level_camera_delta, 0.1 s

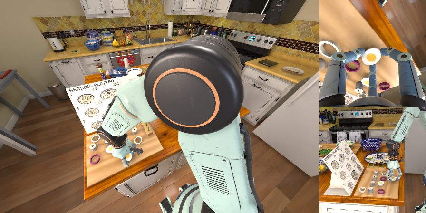R -171 579 220, 1 100 -1, -71 0 -71, 41, tips 0 -30 147, 24 14 146, -24 14 146. Base. Camera 616, 0 70 72, 100 0 0

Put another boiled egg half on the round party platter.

R500499500501501500485t500505499i495497498m506497498 B500500500
